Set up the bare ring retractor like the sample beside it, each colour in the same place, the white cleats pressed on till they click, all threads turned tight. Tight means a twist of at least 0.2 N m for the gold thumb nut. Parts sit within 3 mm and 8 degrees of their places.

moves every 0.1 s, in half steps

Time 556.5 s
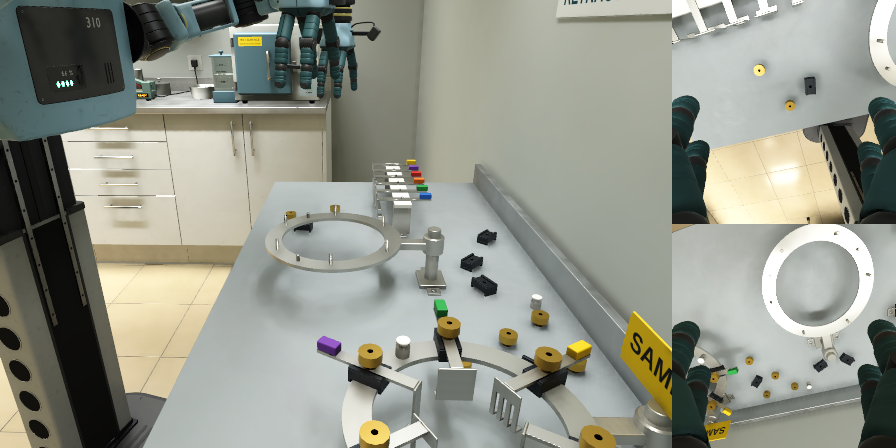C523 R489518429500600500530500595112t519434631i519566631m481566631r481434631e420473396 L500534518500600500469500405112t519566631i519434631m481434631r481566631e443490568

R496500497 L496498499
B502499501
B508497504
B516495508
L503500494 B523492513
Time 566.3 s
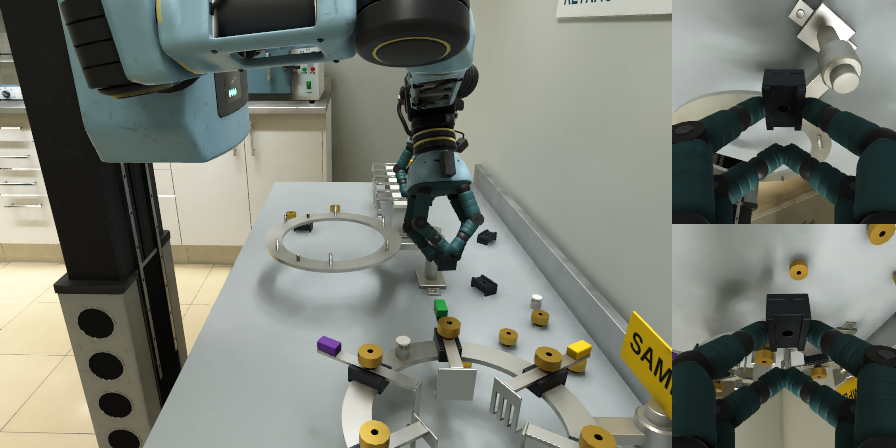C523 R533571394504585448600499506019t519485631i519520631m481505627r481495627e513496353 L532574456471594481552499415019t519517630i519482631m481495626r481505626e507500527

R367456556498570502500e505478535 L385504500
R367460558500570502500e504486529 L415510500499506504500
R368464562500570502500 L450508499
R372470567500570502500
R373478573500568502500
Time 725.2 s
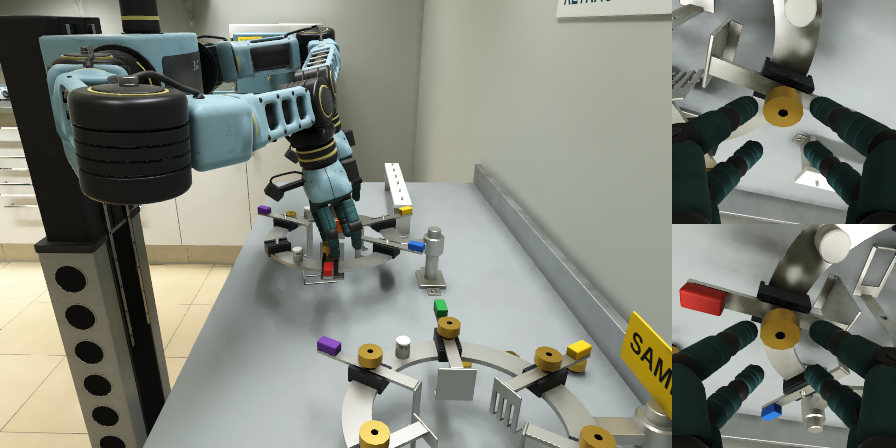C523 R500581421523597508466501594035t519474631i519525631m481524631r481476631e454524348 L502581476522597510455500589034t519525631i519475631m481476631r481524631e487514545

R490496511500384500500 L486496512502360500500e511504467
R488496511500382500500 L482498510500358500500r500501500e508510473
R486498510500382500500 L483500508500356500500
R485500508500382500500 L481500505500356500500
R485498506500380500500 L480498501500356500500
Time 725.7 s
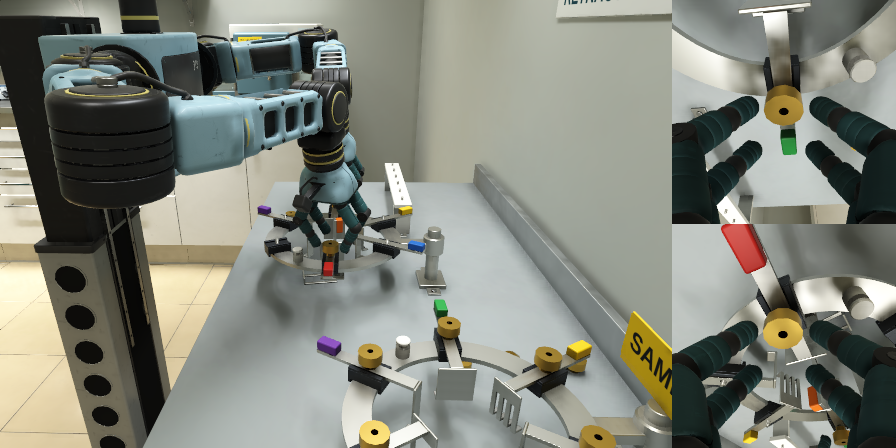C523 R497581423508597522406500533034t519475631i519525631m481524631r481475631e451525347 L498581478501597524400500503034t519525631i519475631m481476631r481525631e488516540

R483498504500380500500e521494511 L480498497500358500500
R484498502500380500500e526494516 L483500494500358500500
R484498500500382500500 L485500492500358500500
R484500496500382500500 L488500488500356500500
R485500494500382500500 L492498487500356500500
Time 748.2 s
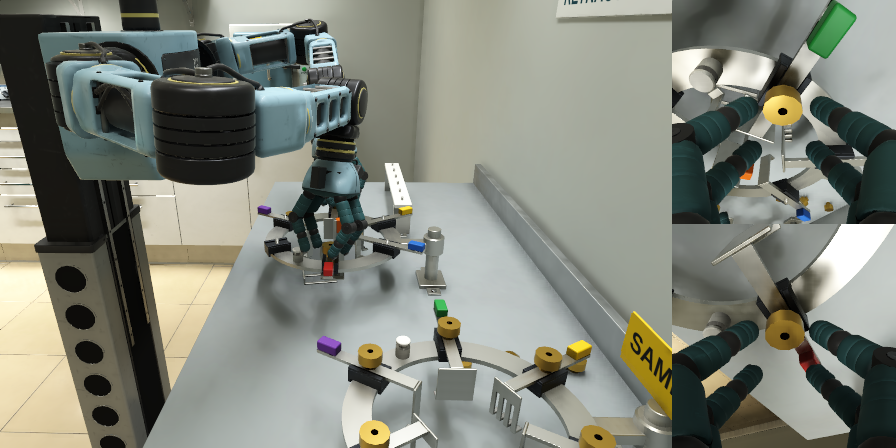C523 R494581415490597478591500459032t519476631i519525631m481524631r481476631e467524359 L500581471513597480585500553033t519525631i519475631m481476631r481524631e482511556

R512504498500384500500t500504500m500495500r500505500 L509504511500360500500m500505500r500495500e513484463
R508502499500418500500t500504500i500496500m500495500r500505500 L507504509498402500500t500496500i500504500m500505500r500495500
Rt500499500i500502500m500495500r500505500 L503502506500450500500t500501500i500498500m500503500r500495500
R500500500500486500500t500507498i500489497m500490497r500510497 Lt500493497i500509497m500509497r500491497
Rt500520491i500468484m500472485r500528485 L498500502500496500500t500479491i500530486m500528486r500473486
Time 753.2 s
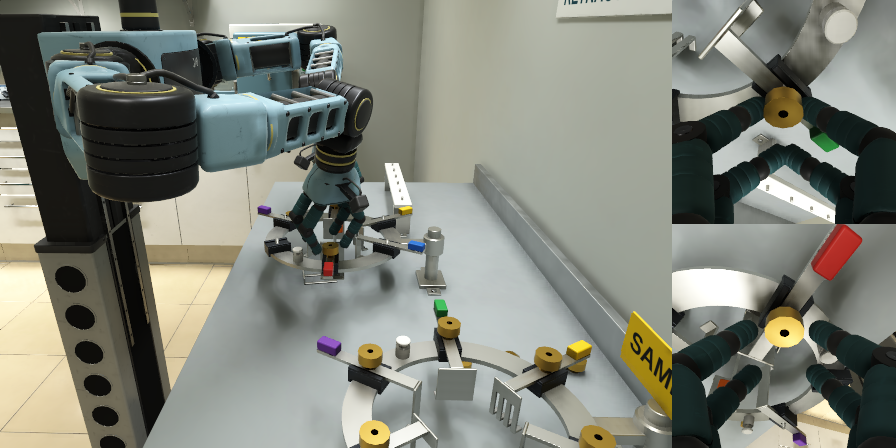C523 R494581423486597519418500443034t519475631i519525631m481525631r481475631e457524350 L501582477517597517430500571018t519516630i519482631m481496626r481505626e488514542

R486500488500352500500
R490498484500352500500
R494498483500354500500
R498498484500354502500
R502500484500354502500
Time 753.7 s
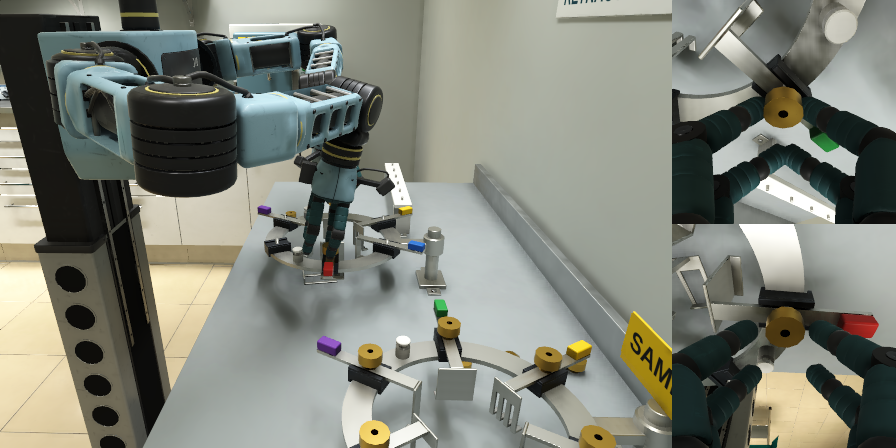C523 R492581418477597496515500401034t519475631i519525631m481525631r481475631e464525356 L501582477517597517430500571018t519516630i519482631m481496626r481505626e488514542

R506500485498354500500
R510498487500354500500e514490512
R514498490500354500500t500505500i500495500m500495500r500506500e507488505
R515502494500354500500i500490500r500510500e503488505
R515504496498362500500t500505500i500496500m500495500r500505500
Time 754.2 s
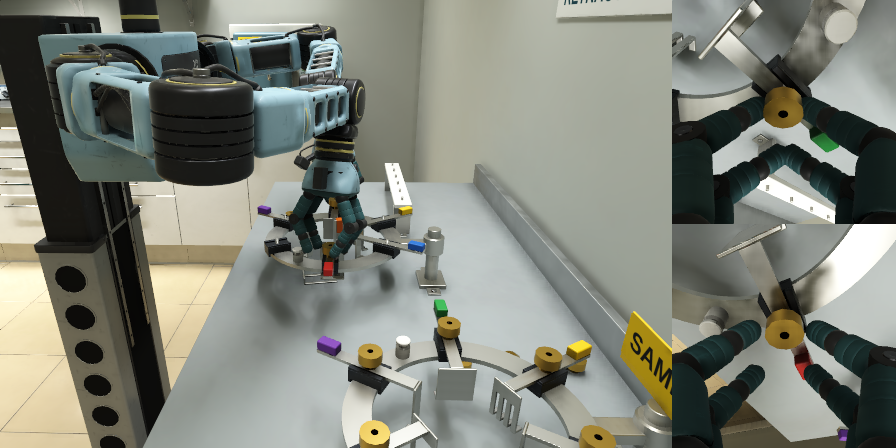C523 R495581415493597477595500470027t519478631i519521631m481522631r481479631e467524358 L501582477517597517430500571018t519516630i519482631m481496626r481505626e488514543

R510504499498402500500t500505500i500501500m500495500r500505500
Rt500505500i500502500m500495500r500503500
R500500500500484500500t500507498i500488497m500490497r500510497 Li501548459
Rt499519491i500468485m500471485r500529485 Li501548459
Rt499530481i500454468m500459469r500541469 Li501548459
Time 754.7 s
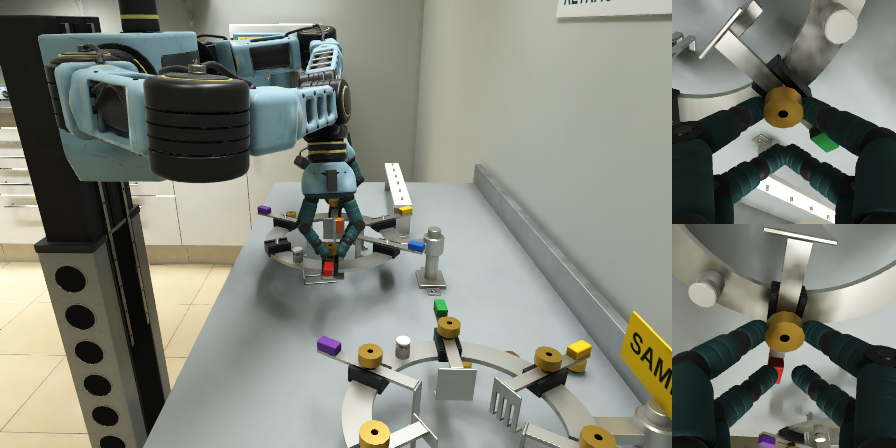C523 R497582415504597476599500513019t519483631i519518631m481509628r481492628e466523358 L501582477517597517430500571018t519516630i519482631m481496626r481505626e488514543

R498498502500508500500t500532480i500454466m500465471r500535471 Li501548459
R494498501500548500500t500534479i500452463m500466471r500534471 Li501548459
R488498502500594500500i500452462 Li501548459
R483498506500628500500 Li501548459
R483498508500642500500
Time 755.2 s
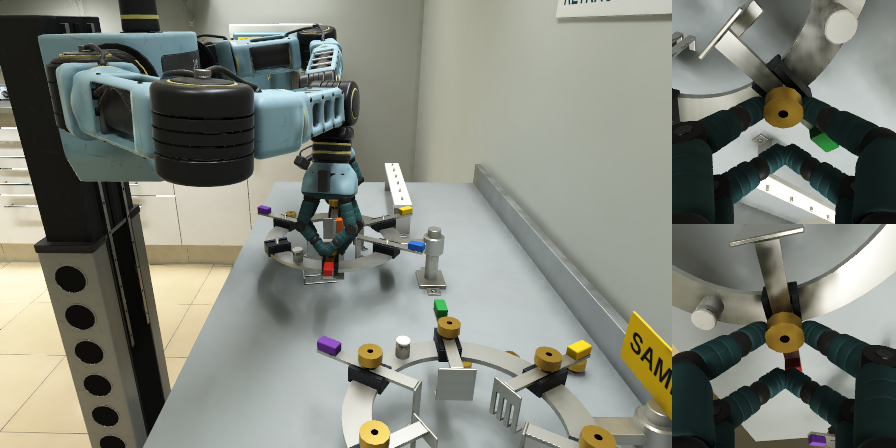C523 R495582415493597477595499469017t519484630i519518631m481505626r481496626e467524359 L501582477517597517430500571018t519516630i519482631m481496626r481505626e488514543

R484498512500644500500e496506497
R486498514500644500500e488504488
R490498517500644500500e482504483
R492498517500644500500e477504479
R496498518500644498500e471500474
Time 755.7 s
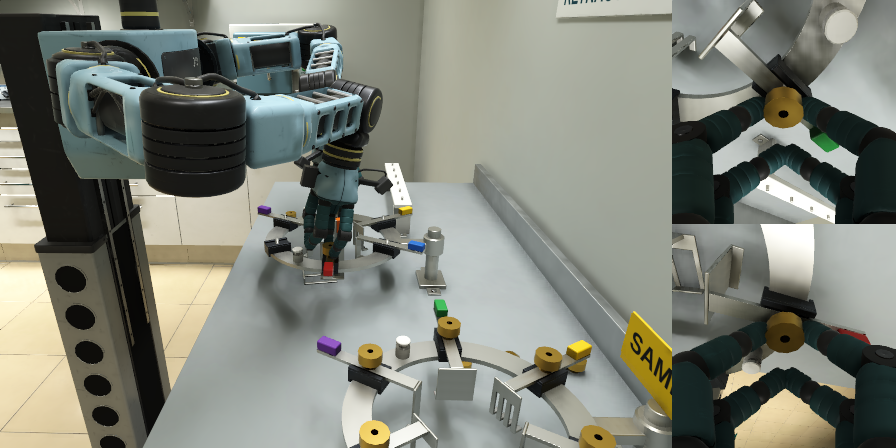C523 R492582419476597496516499401017t518484630i519518631m481505626r481496626e465526356 L501582477517597517430500571018t519516630i519483630m481496626r481505626e488514543

R499498518500644498500
R503498519502644498500
R506498517502646500500
R508498513502646500500
R511496512502640500500
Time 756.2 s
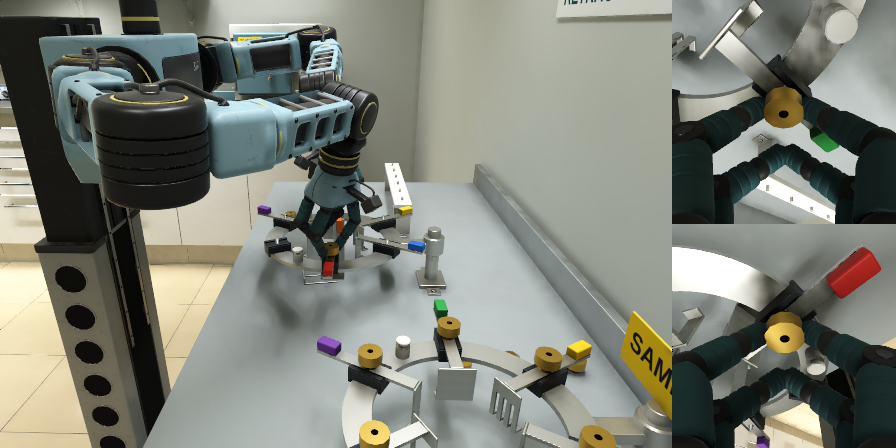C523 R494582422486597519420500440017t518484630i519517631m481505626r481496626e457526350 L501582477517597517430500571018t519516630i519483630m481496626r481505626e488515543

R509496507500612500500
R505496505500582498500
R503498505500560498500
R503496505500552498500
R504496503500548500500e494494497 Lt499467482i501548459
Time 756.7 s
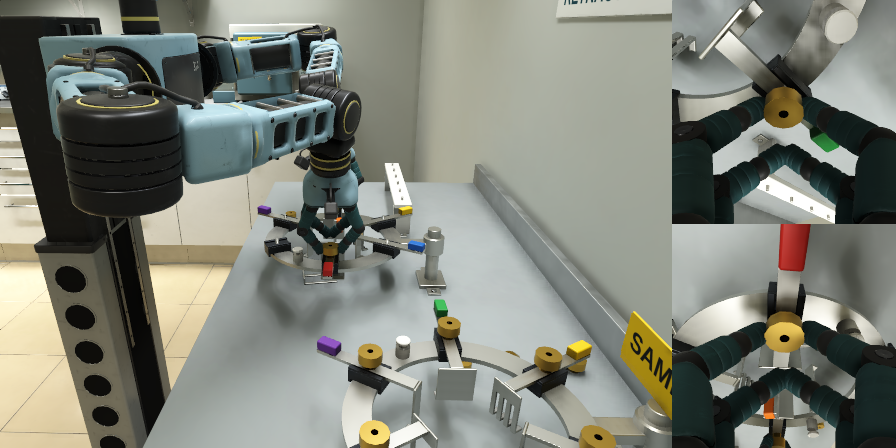C523 R496582423500597524400500501018t518484630i519517630m481505626r481496626e452526347 L501582477517597517430500571018t519516630i519483630m481496626r481505626e488515543

R504496503500554500500
R506498501500580498500t501533480i499452461
R508496499498604498500
R506496499498586498500
hold
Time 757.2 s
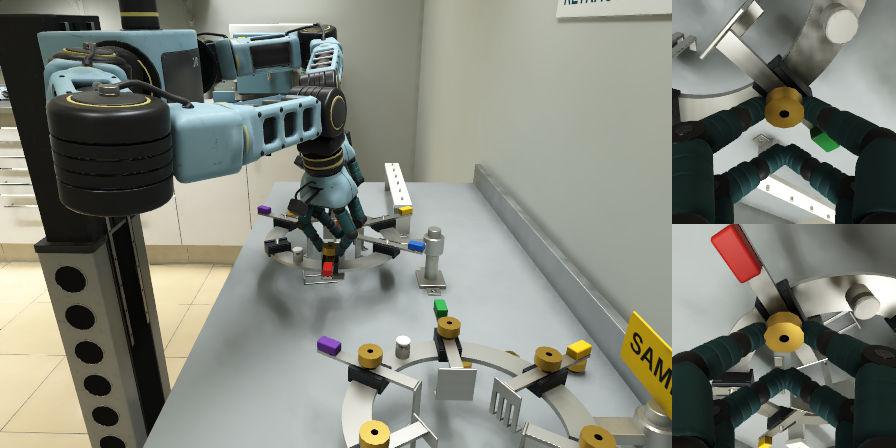C523 R498582422513597520417500555018t518483630i519517630m481505626r481496626e451526347 L501582477517597517430500571018t519517630i519483630m481496626r481505626e488514542

R500496502500518498500
R498498502500498500500i499452461 L498500502500500500500
Ri499452461
Ri498452461
Ri498452461
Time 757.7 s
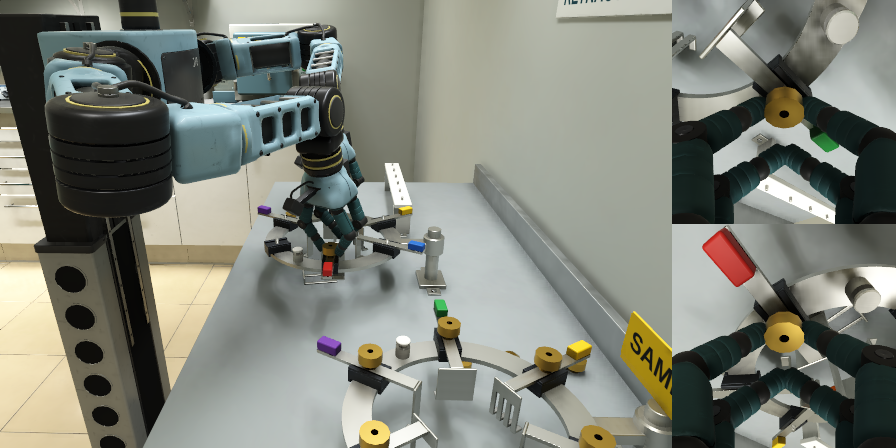C523 R499582422514597520419500558018t518483630i519517630m481505626r481496626e451526347 L501582477517597517429500570018t519517630i519483630m481496626r481505626e488514542

Ri498452461
Rt501529484i498457469m500470476r500530476 Lt499471485i501543467m500529477r500471477
Rt501513495i499479491m500486492r500514492 Lt500487495i501521490m500513492r500486492
Rt500499500i500501500m500501500r500499500 L498498502t500501500i500499500m500499500r500501500
Rt500497500i500503500m500503500r500497500 Lt500503500i500497500m500497500r500503500
Rt500496500i500505500m500504500r500496500 Lt500505500i500496500m500496500r500504500
Rt500493500i500507500m500512502r500487502 Lt499508500i500493500m500487502r500511502
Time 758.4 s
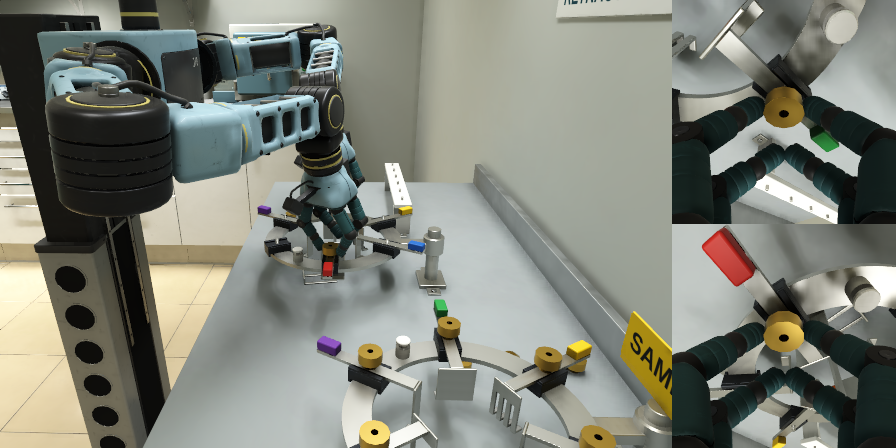C523 R499582422514597520419500559025t518480630i519521631m481509627r481493627e451526347 L501582477517597517429500571025t519520630i519479631m481493626r481509626e488514542

Rt501493500i500507500m500514503r500485503 Lm500485504r500513504
Rt501497500i500503500m500513503r500486503 Lt499503501i500496500m500486504r500513504
Rm500509502r500491502 Li500499500m500491503r500509503
R498498502m500505502r500494502 Lm500494501r500506501
R498494502m500503501 L498496502
